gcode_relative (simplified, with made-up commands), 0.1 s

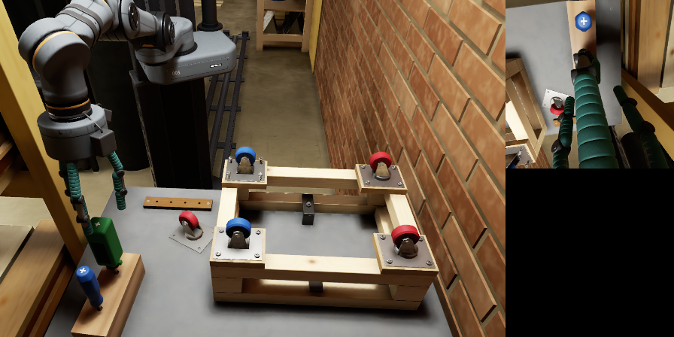R 670 -326 250, 13 -7 -99, 14 -99 9, 80. Base. Camera 1233 -269 775, -69 33 -65, 42 91 1

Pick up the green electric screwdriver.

G91 G1 X1.2 Y-0.1 Z-8.4 A0.4 B0.3 C-0.5 S79.9
